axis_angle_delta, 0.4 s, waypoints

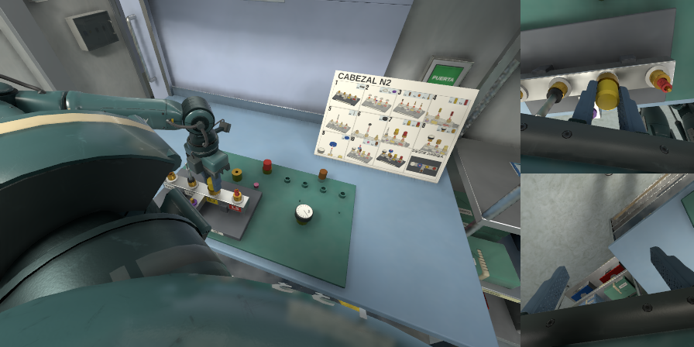R 357 -214 330, 0 0 -100, 0 100 0, 110. L 261 441 114, 0 0 -100, 10 -100 0, 27. Base. Head 47 46. Camera 84 59 563, 47 51 -72, 73 -68 0

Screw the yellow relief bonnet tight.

right position: 0.0 0.0 0.0
left position: 0.0 0.0 0.0; rotation: 0.00 0.02 -1.00 52.7; gripper: 1.6
base: 0.0 0.0 0.0
